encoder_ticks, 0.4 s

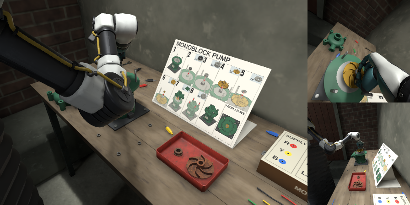R joints 13 37 99 48 -74 -17, 494 -379 198, 0 0 -100, 93 38 0, 2, tips 17 35 105, 19 59 107, 6 45 63, -10 43 56, -22 42 51. Torso joints 443. Base. Camera -315 -439 592, 82 -9 -57, -12 -99 -1
2199,2464,3169,2599,1204,1860,2,17,35,105,19,59,107,6,45,63,-10,43,56,-22,42,51,443,0,0,2048

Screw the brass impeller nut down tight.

2168,2404,3210,2392,1207,2097,0,20,48,98,21,45,99,6,45,63,-11,43,55,-21,41,52,443,0,0,2048
